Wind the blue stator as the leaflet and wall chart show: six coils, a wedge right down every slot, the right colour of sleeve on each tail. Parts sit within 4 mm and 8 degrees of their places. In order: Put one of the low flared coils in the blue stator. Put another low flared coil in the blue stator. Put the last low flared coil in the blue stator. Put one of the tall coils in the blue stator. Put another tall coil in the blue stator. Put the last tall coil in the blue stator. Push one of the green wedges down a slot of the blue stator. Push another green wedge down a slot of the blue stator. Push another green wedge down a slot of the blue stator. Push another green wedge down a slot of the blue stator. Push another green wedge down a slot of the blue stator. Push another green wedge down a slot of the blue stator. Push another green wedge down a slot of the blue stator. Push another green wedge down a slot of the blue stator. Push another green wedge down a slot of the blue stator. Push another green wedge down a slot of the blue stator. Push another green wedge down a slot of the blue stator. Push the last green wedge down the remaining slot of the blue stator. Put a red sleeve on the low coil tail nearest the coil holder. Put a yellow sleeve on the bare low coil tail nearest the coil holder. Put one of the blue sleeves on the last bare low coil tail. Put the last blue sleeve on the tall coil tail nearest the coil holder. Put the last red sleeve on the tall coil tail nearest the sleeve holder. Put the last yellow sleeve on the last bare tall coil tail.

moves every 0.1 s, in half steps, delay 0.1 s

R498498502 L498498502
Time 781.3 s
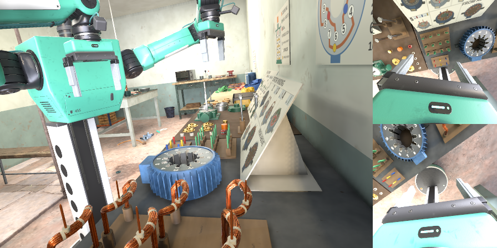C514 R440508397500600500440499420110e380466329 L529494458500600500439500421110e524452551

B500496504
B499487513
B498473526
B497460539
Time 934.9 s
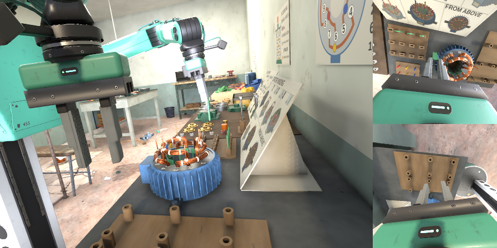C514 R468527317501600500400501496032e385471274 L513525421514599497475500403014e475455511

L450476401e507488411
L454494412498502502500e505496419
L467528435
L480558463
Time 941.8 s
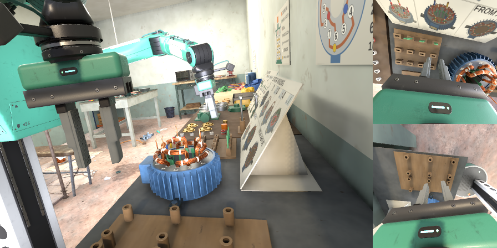C514 R468527317501600500400501496032e385471274 L525544444514599497475500403021e473466527

L550520597
L539534576
L521556544
L507564514500500500500
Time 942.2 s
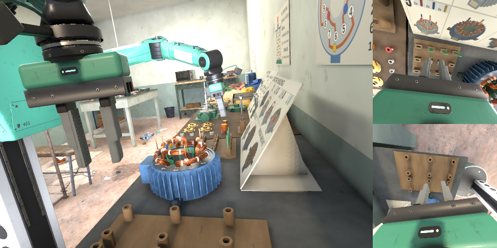C514 R468527317501600500400501496032e385471274 L534549461514599497475500403021e470469534

L500556502
L498538500e506516489
L496522499e504504491
L496512501
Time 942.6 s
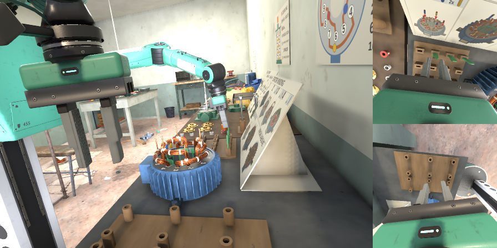C514 R468527317501600500400501496032e385471274 L535560463513599497475500403021e471475533

hold
L498502500
L498500500
hold
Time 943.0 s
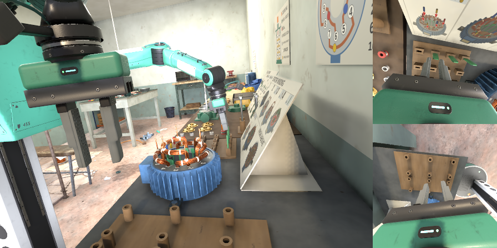C514 R468527317501600500400501496032e385471274 L535562463513599497475500403021e472475533

hold
hold
L500498500
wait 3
L498498502500500498479
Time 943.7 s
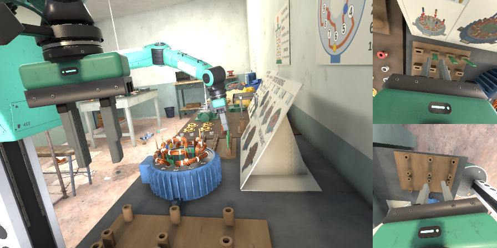C514 R468527317501600500400501496032e385471274 L535562463513599497475500403021e472475532

hold
hold
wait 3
L498488502
L498470502
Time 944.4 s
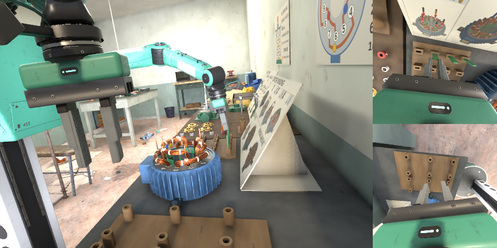C514 R468527317501600500400501496032e385471274 L535562463514599497475501403014e472475532

L500442500500502500500
L500410500500504500500
L489402483500508500500e494458501
L472414451500512500500e502458482
